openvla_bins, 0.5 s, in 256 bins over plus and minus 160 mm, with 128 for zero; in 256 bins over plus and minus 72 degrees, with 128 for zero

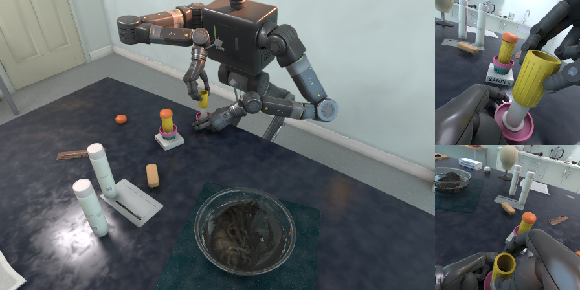R -58 -198 1190, 32 86 39, -64 50 -59, 33, tips 16 23 124, 24 71 125, 7 70 125, -10 43 56, -22 42 51. L -58 -103 1262, -63 14 77, 63 -48 61, 87, tips 15 4 124, 24 -97 126, 6 -97 125, -10 -40 66, -21 -39 59. Base. Camera 765, 1 -76 -65

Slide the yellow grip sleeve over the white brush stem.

127 153 150 128 128 128 46 128 128 128 128 128 128 128 128 128 128 128 128 128 128 128 128 128 128 128 128 128 229 128 128 128 128 128 128 128 128 128 128 128 128 128 128 128 128 128 128
